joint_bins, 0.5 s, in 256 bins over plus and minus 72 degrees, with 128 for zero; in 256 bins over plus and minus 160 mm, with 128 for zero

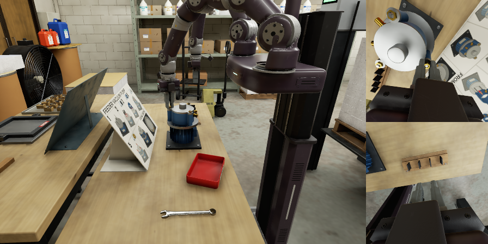R joints 48 24 31 114 0 10 -48, 263 -411 239, 0 0 -100, 1 -100 0, 20. L joints -39 48 28 72 0 33 148, 411 -97 193, -1 1 -100, 95 32 0, 12. Torso joints 893. Base. Camera 373 892 534, -2 -92 -40, -100 3 -1

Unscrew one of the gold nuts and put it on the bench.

128 128 128 128 128 128 128 54 130 117 129 136 128 130 119 0 128 128 128 128
